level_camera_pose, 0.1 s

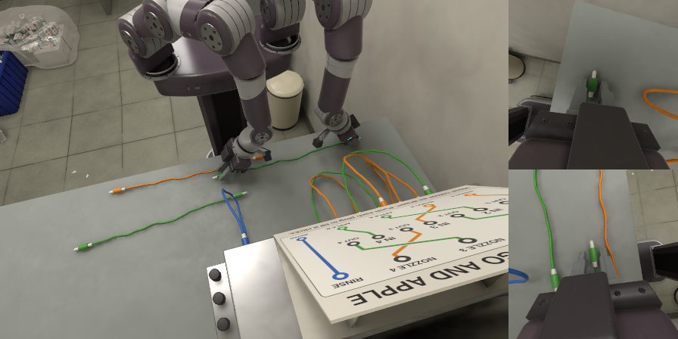R -129 752 413, -56 82 -16, -28 0 96, 25. L 308 752 541, 55 82 17, 29 1 -96, 25. Base. Camera 1625, -3 87 49, 100 4 0
R468688353444582484472500596025 L577688385555582517529501404025 B500500500

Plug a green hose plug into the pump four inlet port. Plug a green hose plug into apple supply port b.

R468689353445582484472500596025 L577689385555582517529500404025
